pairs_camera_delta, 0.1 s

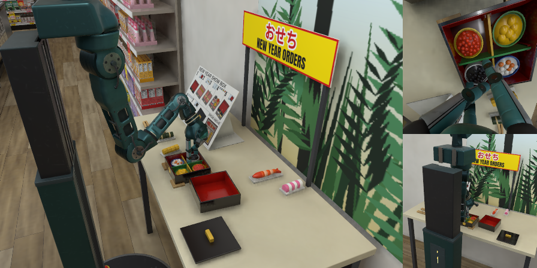R -19 89 1374, 2 87 49, -92 -18 36, 56, tips 0 35 135, 33 19 164, -32 18 164. Base. Camera 810, -2 -87 -49

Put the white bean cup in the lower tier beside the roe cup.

position x=+0 y=+7 z=+4 rotation rx=+0.1 ry=+0.0 rz=-0.1 grip=-15 thumb thumb_x=+0 thumb_y=+0 thumb_z=+1 index index_x=-53 index_y=-31 index_z=-23 middle middle_x=+51 middle_y=-29 middle_z=-21
